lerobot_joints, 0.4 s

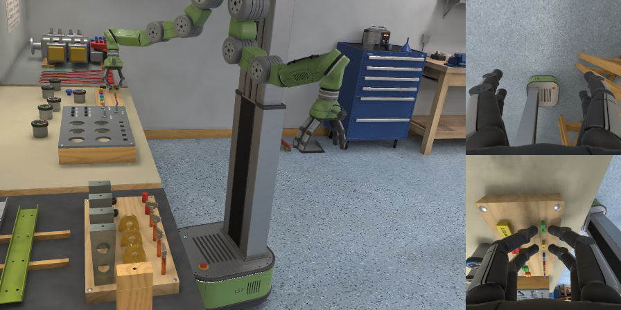R joints 56 33 29 23 151 123 -91, 403 -573 54, 5 34 -94, -99 13 0, 15, tips 18 -16 147, 18 15 147, -18 16 147, -18 -16 147. L joints 100 -8 74 46 58 -145 136, 4 632 169, 0 0 -100, 100 -3 0, 126, tips 18 74 147, 18 -74 147, -18 -74 147, -18 74 147. Torso joints 819. Base. Camera 844 1714 647, -42 -83 -37, -91 41 9
{"right_j1.pos": 56.0, "right_j2.pos": 32.7, "right_j3.pos": 29.1, "right_j4.pos": 22.7, "right_j5.pos": 150.6, "right_j6.pos": 123.4, "right_j7.pos": -91.0, "right_grip.pos": 12, "right_thumb_x.pos": 18.4, "right_thumb_y.pos": -15.7, "right_thumb_z.pos": 146.6, "right_index_x.pos": 18.4, "right_index_y.pos": 15.4, "right_index_z.pos": 146.8, "right_middle_x.pos": -18.4, "right_middle_y.pos": 15.8, "right_middle_z.pos": 147.1, "right_ring_x.pos": -18.4, "right_ring_y.pos": -15.7, "right_ring_z.pos": 147.1, "left_j1.pos": 100.2, "left_j2.pos": -8.1, "left_j3.pos": 73.5, "left_j4.pos": 46.2, "left_j5.pos": 58.3, "left_j6.pos": -145.4, "left_j7.pos": 136.5, "left_grip.pos": 100, "left_thumb_x.pos": 18.4, "left_thumb_y.pos": 74.0, "left_thumb_z.pos": 146.6, "left_index_x.pos": 18.4, "left_index_y.pos": -74.1, "left_index_z.pos": 146.5, "left_middle_x.pos": -18.4, "left_middle_y.pos": -74.1, "left_middle_z.pos": 146.5, "left_ring_x.pos": -18.4, "left_ring_y.pos": 74.1, "left_ring_z.pos": 146.5, "t1.pos": 819.4, "forward.pos": 0.0, "left.pos": 0.0, "turn_left.pos": 0.0}

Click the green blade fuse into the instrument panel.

{"right_j1.pos": 56.0, "right_j2.pos": 33.0, "right_j3.pos": 28.6, "right_j4.pos": 22.6, "right_j5.pos": 150.8, "right_j6.pos": 123.2, "right_j7.pos": -90.9, "right_grip.pos": 0, "right_thumb_x.pos": 18.4, "right_thumb_y.pos": -7.2, "right_thumb_z.pos": 146.6, "right_index_x.pos": 18.4, "right_index_y.pos": 6.3, "right_index_z.pos": 146.9, "right_middle_x.pos": -18.4, "right_middle_y.pos": 6.0, "right_middle_z.pos": 147.2, "right_ring_x.pos": -18.4, "right_ring_y.pos": -6.0, "right_ring_z.pos": 147.2, "left_j1.pos": 100.2, "left_j2.pos": -8.1, "left_j3.pos": 73.5, "left_j4.pos": 46.2, "left_j5.pos": 58.3, "left_j6.pos": -145.4, "left_j7.pos": 136.5, "left_grip.pos": 100, "left_thumb_x.pos": 18.4, "left_thumb_y.pos": 74.0, "left_thumb_z.pos": 146.6, "left_index_x.pos": 18.4, "left_index_y.pos": -74.1, "left_index_z.pos": 146.5, "left_middle_x.pos": -18.4, "left_middle_y.pos": -74.1, "left_middle_z.pos": 146.5, "left_ring_x.pos": -18.4, "left_ring_y.pos": 74.1, "left_ring_z.pos": 146.5, "t1.pos": 819.4, "forward.pos": 0.0, "left.pos": 0.0, "turn_left.pos": 0.0}
